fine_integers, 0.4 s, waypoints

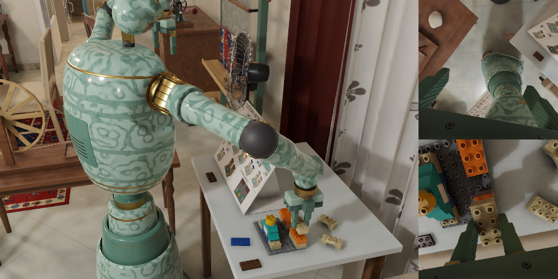R 308 -555 87, -1 0 -100, 89 -46 -1, 30. L 350 221 486, 1 1 -100, 1 -100 -1, 110. Base. Camera -530 -1102 932, 56 67 -49, 76 -65 -1
30751,-55521,8658,-26822,-16269,179,3046,35003,22128,48574,-31310,-95,-97,11000,0,0,0

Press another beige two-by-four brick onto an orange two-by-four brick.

30683,-55602,8003,-26860,-16275,176,0,34994,22135,48571,-31308,-95,-115,11000,-7,0,0
